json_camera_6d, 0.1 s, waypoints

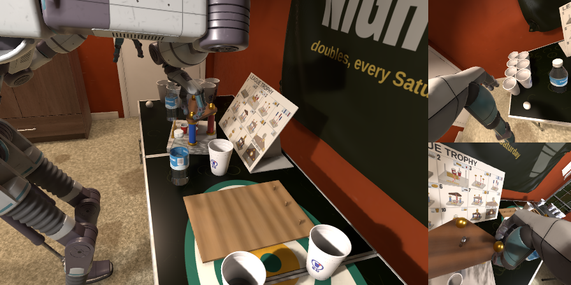R -89 -121 1053, -3 86 51, 81 32 -49, 35, tips 22 31 153, 34 86 154, 9 86 154. L -432 -434 1333, -3 84 54, -69 37 -62, 119, tips 21 14 152, 30 -130 154, 6 -130 154. Base. Camera 624, 5 -85 -52
{"right": {"position": [-0.089, -0.121, 1.053], "rotation": [0.584, -0.402, 0.705, 0.811, 0.321, -0.488], "gripper": 0.035, "thumb": [0.022, 0.031, 0.153], "index": [0.034, 0.086, 0.154], "middle": [0.009, 0.086, 0.154]}, "left": {"position": [-0.432, -0.434, 1.333], "rotation": [0.721, 0.394, -0.570, -0.692, 0.369, -0.621], "gripper": 0.119, "thumb": [0.021, 0.014, 0.152], "index": [0.030, -0.130, 0.154], "middle": [0.006, -0.130, 0.154]}, "base": [0.000, 0.000, 0.000]}

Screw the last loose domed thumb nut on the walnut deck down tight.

{"right": {"position": [-0.090, -0.120, 1.052], "rotation": [-0.240, -0.512, 0.825, 0.970, -0.100, 0.220], "gripper": 0.036, "thumb": [0.021, 0.030, 0.154], "index": [0.034, 0.086, 0.154], "middle": [0.009, 0.086, 0.155]}, "left": {"position": [-0.433, -0.434, 1.332], "rotation": [0.717, 0.393, -0.575, -0.696, 0.366, -0.618], "gripper": 0.119, "thumb": [0.021, 0.014, 0.152], "index": [0.030, -0.130, 0.154], "middle": [0.006, -0.130, 0.154]}, "base": [0.000, 0.000, 0.000]}
